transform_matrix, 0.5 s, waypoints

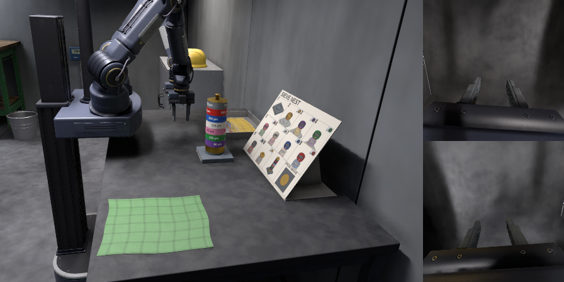R 350 -22 102, 0 0 -100, 100 0 0, 49. L 351 164 102, 0 0 -100, -100 0 0, 50. Base. Camera 154 -1404 552, 22 90 -37, 97 -22 5
right matrix: 0.000 1.000 -0.005 0.350 1.000 0.000 0.000 -0.022 0.000 -0.005 -1.000 0.102; gripper: 0.049
left matrix: 0.004 -1.000 0.000 0.351 -1.000 -0.004 0.000 0.164 0.000 0.000 -1.000 0.102; gripper: 0.050
base: 0.000 0.000 0.000

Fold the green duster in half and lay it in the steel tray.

right matrix: 0.001 1.000 0.006 0.350 1.000 -0.001 0.003 -0.023 0.003 0.006 -1.000 0.102
left matrix: 0.003 -1.000 0.006 0.351 -1.000 -0.002 0.002 0.163 -0.002 -0.006 -1.000 0.103
base: -0.040 -0.110 0.002
